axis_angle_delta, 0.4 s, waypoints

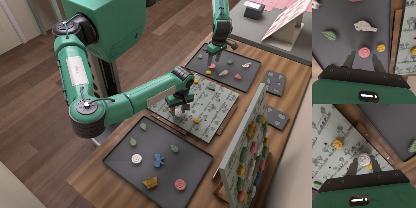R 524 -122 47, 1 0 -100, -58 -81 0, 39. L 502 290 44, 0 0 -100, -32 -95 0, 53. Base. Camera 779 -651 810, -37 52 -77, 82 58 0

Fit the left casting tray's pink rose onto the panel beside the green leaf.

right position: 0.0 0.0 -1.1; rotation: -0.02 0.03 -1.00 2.0; gripper: 3.0
left position: 0.0 -0.2 -1.6; rotation: -0.02 0.03 1.00 3.0
base: 0.0 0.0 -0.1
